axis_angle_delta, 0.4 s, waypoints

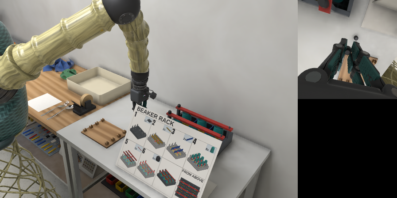R 646 -272 147, -1 0 -100, -97 -23 1, 13. Camera -37 -1252 926, 52 69 -50, 80 -59 2

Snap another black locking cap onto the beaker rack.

position: 12.1 -8.6 2.2; rotation: -0.42 -0.91 -0.02 0.4; gripper: 0.0
